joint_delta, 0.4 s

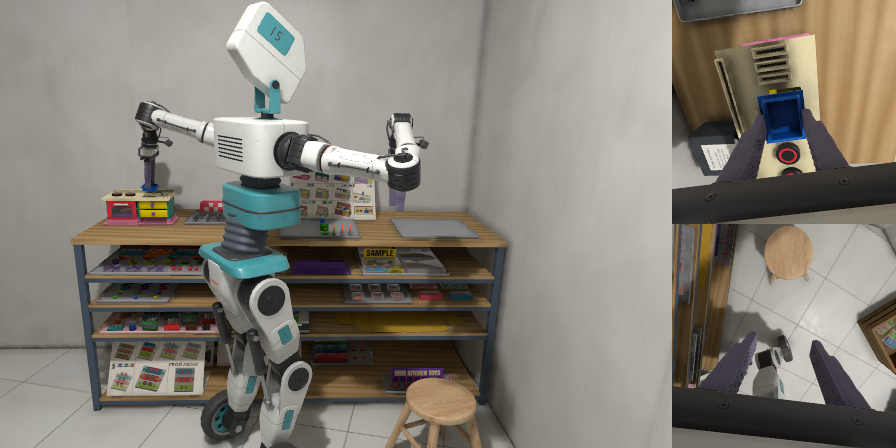R joints 72 72 -51 123 -83 111 -101, 352 -328 240, 0 0 -100, -48 -88 0, 70. L joints 69 141 -94 74 -74 72 -101, -82 771 182, -3 14 -99, -54 -83 -10, 47. Torso joints 386. Base. Camera -737 -1365 565, 61 75 -26, 78 -62 2

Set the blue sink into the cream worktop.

L512496479502495484498490 B500500500
